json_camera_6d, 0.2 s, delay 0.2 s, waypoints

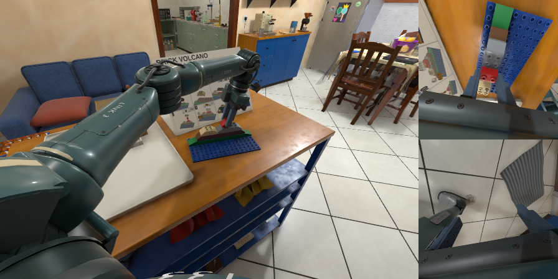R 281 805 291, -22 94 27, 21 32 -93, 110. L 64 -70 638, -24 79 56, 26 61 -75, 31. Base. Head 30 39. Camera 1291, 0 -78 -63
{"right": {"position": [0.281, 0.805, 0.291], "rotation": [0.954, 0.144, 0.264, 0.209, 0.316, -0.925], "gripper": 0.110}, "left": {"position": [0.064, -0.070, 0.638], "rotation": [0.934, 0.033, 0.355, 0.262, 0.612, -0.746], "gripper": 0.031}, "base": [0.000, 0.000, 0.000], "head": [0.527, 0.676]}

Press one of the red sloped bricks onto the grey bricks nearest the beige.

{"right": {"position": [0.281, 0.805, 0.291], "rotation": [0.954, 0.144, 0.264, 0.209, 0.316, -0.926], "gripper": 0.110}, "left": {"position": [0.064, -0.071, 0.636], "rotation": [0.937, 0.029, 0.348, 0.259, 0.611, -0.748], "gripper": 0.024}, "base": [0.000, 0.000, 0.000], "head": [0.526, 0.676]}
